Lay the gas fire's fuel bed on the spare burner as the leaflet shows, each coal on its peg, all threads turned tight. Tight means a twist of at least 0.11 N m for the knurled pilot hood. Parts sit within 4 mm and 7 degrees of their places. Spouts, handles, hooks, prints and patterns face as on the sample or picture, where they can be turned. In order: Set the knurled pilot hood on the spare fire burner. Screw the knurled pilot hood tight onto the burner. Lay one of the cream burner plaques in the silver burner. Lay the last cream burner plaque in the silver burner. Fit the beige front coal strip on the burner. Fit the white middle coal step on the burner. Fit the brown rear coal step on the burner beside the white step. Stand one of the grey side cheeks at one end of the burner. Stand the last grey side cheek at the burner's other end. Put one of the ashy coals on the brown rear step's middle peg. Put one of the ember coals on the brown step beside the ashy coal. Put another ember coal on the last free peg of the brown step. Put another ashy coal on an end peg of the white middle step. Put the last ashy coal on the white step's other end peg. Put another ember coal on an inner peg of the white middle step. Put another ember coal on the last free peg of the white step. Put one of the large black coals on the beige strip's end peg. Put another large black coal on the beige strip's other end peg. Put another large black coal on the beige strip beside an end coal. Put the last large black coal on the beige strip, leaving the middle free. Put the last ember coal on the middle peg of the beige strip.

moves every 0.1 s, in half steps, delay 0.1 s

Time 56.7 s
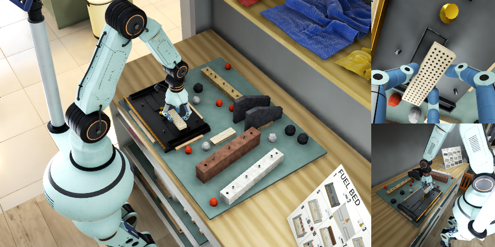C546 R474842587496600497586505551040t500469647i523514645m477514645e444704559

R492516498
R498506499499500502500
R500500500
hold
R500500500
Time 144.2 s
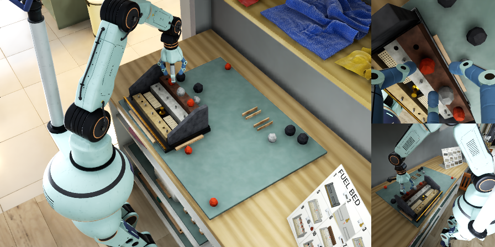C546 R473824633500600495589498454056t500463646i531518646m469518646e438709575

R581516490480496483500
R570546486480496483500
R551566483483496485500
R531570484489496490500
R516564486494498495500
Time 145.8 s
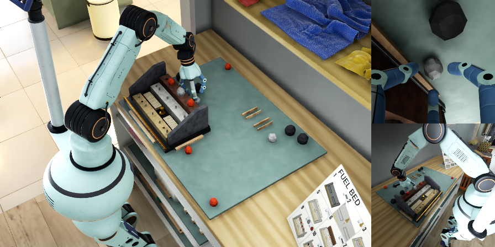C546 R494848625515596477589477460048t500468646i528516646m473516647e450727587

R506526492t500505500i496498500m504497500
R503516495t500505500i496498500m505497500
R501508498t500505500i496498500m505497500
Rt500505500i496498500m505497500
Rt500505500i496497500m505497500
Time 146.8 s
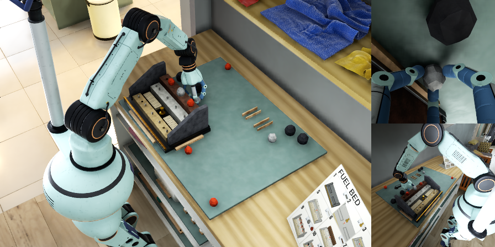C546 R495853624515596477589477460030t500477646i521512646m481511646e452730588

R500450500
R498422499
R499406497500498500500
R496408491500486500500
R493418483501474503500t500507497i492496497m509494496
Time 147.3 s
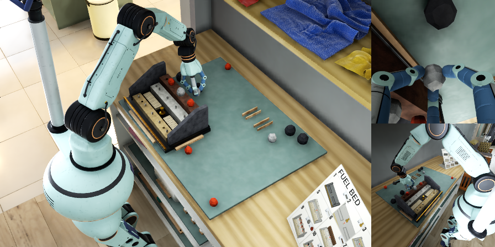C546 R495838624515596478589477460030t500477646i521512646m481511646e448721582

R490436470501468503500
R488456458501464503500
R483470453501464503500t500506498i493497497m508494497
R483478451501462503500
R483484449500462500500m507495497
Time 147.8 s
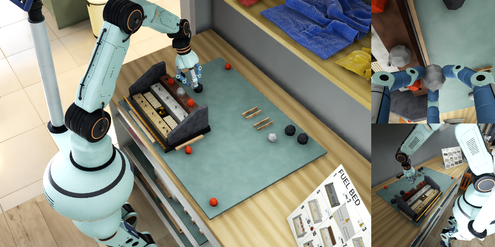C546 R492822615519597485597479489029t500478646i520512646m481511646e440707569

R483488449500464500500m508494496
R482492448500464500500
R482494448500462500500t500508497i491496496m510494495
R483496446498462499500i491495496
R482500443499462497500
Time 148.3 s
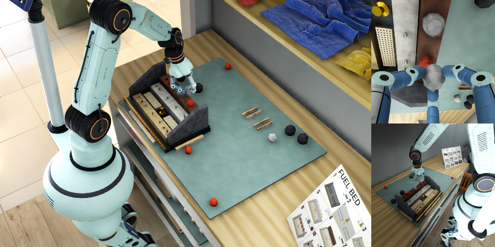C546 R487819601523597493595479523029t500477646i520512646m481511646e433698556

R479510440499464497500t500509497i490495496m510493495
R480522443497466496500
R487546464497478496500
R497566487498492499500
R500566500
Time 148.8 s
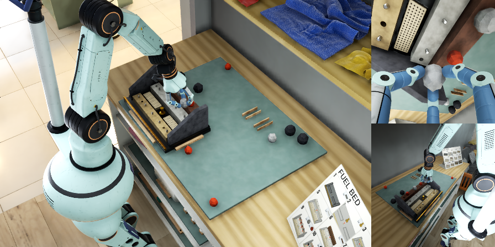C546 R482824587528596500582476552029t500478646i520512646m481511646e429694549

R499548502
R498524499
hold
hold
R500500500502498501500
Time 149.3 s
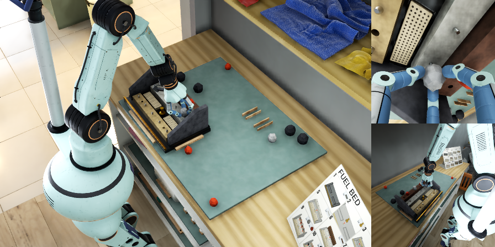C546 R482835587527596500582477552029t500478646i520512646m481511646e436699555

hold
R500500500500500500500
hold
hold
R500504500500500504500
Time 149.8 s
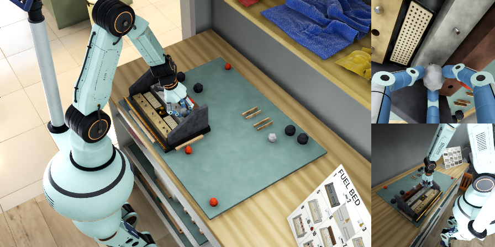C546 R482835587527596501582477553029t500478646i520512646m481511646e436699555

R501508498502500510500
R500512500
R500514500
R500516500
R500516500
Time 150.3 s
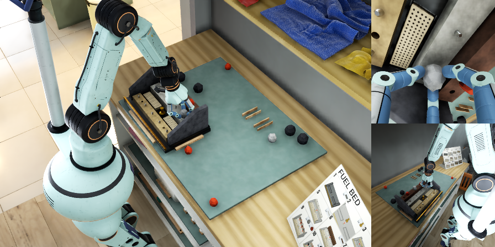C546 R482837587523597501583480553029t500478646i520512646m481511646e438700556

R500510500
hold
hold
Rt500507497i492497497m507494497
R500498500t500502499i497499499m503498499
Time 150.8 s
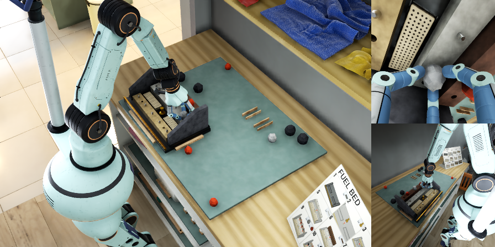C546 R482839587523597501583480553029t500478646i520512646m481511646e440701557

R500496500t500499500i501500500m499500500
R498492499t500497500i503501500m498502500
R496484500t500495500i505502500m496502500
R496478500t500493500i506504500m494504500
R494474499t500495500i503502500m495503500
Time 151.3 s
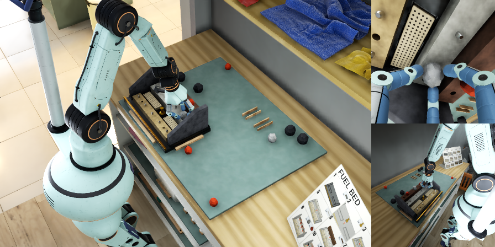C546 R482837587523597501583480553037t500474646i524513646m478513647e438700556

R494474499
R496482500
Ri500500501
hold
hold
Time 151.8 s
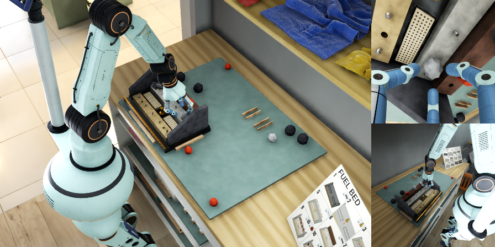C546 R480832586523597501583480553044t500470646i526515646m474515647e434697553

R494474499t500494500i505503500m495503500
R487444500
R480418499
R476404499
R477398497
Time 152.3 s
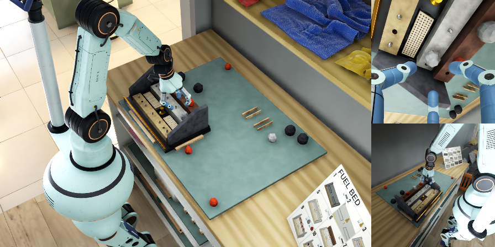C546 R477819586523597502583480553055t500464647i531518647m469518647e426693545

R489404495
R532446485502500501500
R580494476504500502500
R605524470504498505500
R606532469505498503500
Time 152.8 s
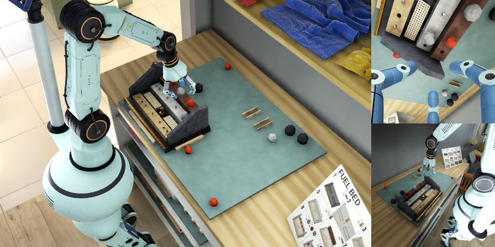C546 R486805583522598504583480552056t500464647i531518647m469518647e417689536

R603534470506498501500
R601532469506498501500
R601534469505498503500
R603536470505498503500
R602534471506498501500
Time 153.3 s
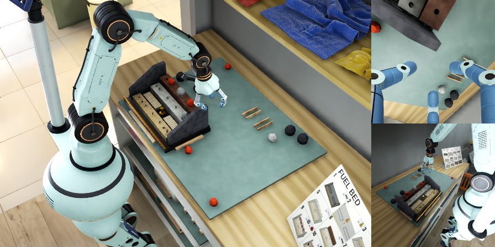C546 R514813575517598510582480553056t500464647i531518647m469518647e438696542

R601534469508498502500
R599534470508498502500
R602534471508498502500
R600534470506498501500
R600536470506498501500
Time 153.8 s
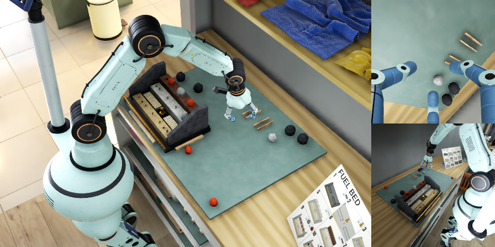C546 R541823567514597518582478553056t500464647i531518647m469518647e461709542

R599542474506498501500
R594550478506498501500
R576558487506500501500
R560564497504500500500
R538558504503500499500
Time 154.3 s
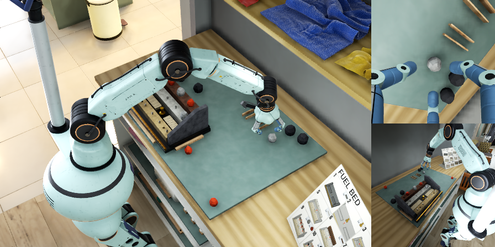C546 R566836561511597524582478553056t500464647i531518647m469518647e481730538

R519544507503500499500
R506524505
R501508503501500498500
hold
R500500500
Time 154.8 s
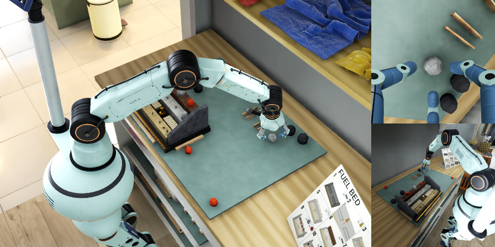C546 R569844562511596525581476553056t500464647i531518647m469518647e487740538

Rt500505500i495497500m504497500
R501508503
R502520505t500505500m504497500
R503528508t500505500i495497500m505498500
R504530509t500505500i495497500m505498500
R503530508t500505500m505498500
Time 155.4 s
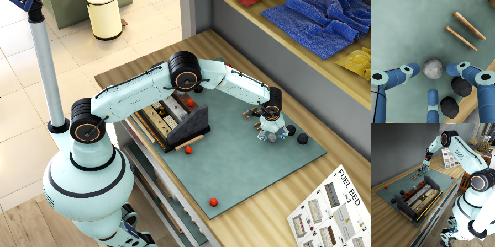C546 R570848563511596525581476553045t500470646i526515647m473515647e488743539

R503526508t500505500i495497500m504497500
R503516504t500505500i495497500m504497500
R502508501t500505500i495497500m504497500
Rt500501500i497498499m502499499
Rt500504498i493496496m506497497
